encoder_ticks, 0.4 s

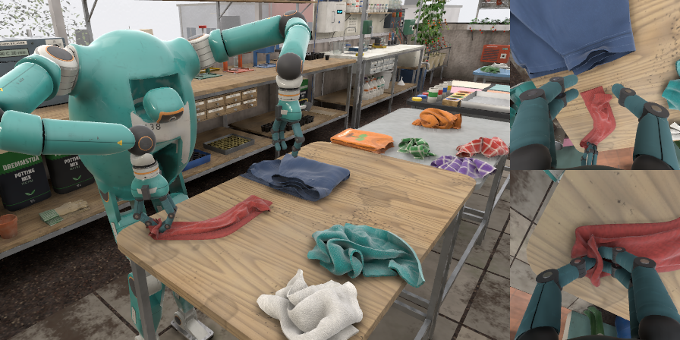R joints 69 61 -81 126 67 -73 36, 337 -169 815, 5 4 -100, 69 73 6, 1, tips 0 -7 140, 12 11 143, -12 11 143. L joints 103 68 -98 109 -79 71 44, 440 221 952, 0 0 -100, 97 -23 0, 49, tips 0 34 146, 12 -33 147, -12 -32 147. Torso joints 482. Base. Camera 1088 -559 1317, -65 65 -39, 71 71 -1
2836,2745,1125,3480,2810,1218,2456,1,0,-7,140,12,11,143,-12,11,143,3220,2825,934,3283,1145,2853,2550,49,0,34,146,12,-33,147,-12,-32,147,482,0,0,2048

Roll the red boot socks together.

2834,2743,1127,3478,2804,1224,2456,0,0,6,134,12,-3,139,-12,-1,139,3220,2825,934,3282,1146,2853,2549,49,0,33,146,12,-33,147,-12,-33,147,482,0,0,2048
